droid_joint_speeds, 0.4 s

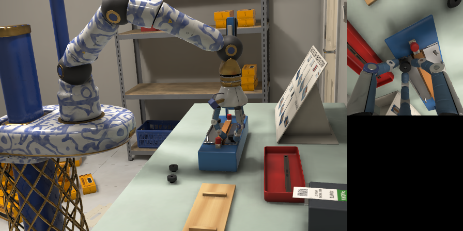R joints 35 51 42 83 -37 61 -110, 593 -84 962, 0 0 -100, -57 82 0, 31, tips 0 -24 146, 20 12 147, -20 12 147. Torso joints 595. Base. Camera 763 -1236 1367, -28 92 -28, 96 27 -7

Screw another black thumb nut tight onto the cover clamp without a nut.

[0.10, 0.09, 0.19, 0.01, -0.19, 0.06, -1.03, 0.94, 0.000, 0.019, 0.000, -0.015, -0.006, 0.000, -0.001, 0.000, -0.002, 0.000, 0.000, 0.000, 0.000]
